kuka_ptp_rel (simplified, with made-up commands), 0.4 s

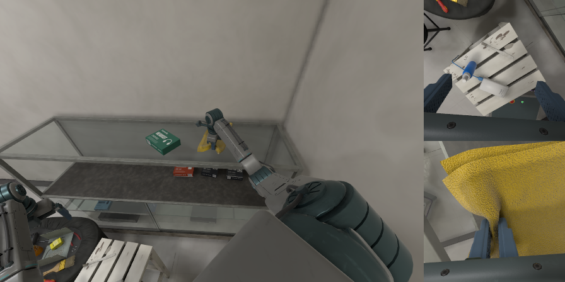R joints 30 34 85 28 -111 -37, 608 -512 1045, 8 -7 -99, 53 -84 10, 9. L joints 44 0 63 0 -107 0, 723 240 991, 0 0 -100, 0 -100 0, 110. Torso joints 894. Camera 118 -58 1617, 58 -52 -62, -67 -75 0

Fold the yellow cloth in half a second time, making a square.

R: PTP_REL {A1 -0.64, A2 1.69, A3 5.27, A4 4.32, A5 -2.15, A6 3.48}
R: GRIP(5.0)
L: PTP_REL {A1 -0.20, A2 0.07, A3 0.48, A4 0.09, A5 -0.20, A6 -0.02}
